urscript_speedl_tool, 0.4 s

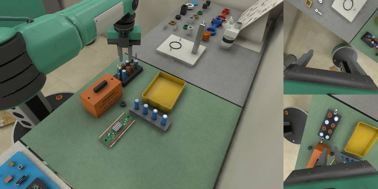R -51 425 520, -1 100 -1, 100 1 0, 22. L -30 277 921, 0 100 0, -19 0 -98, 110. Camera 582, 2 78 63, 100 -3 0

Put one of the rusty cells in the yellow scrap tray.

speedl(in_tool([0.103, 0.012, 0.077, -0.01, 0.00, -0.30]), a=5) # right
rq_move(204) # right
speedl(in_tool([0.000, 0.000, 0.000, 0.00, 0.00, 0.00]), a=5) # left
rq_move(0) # left
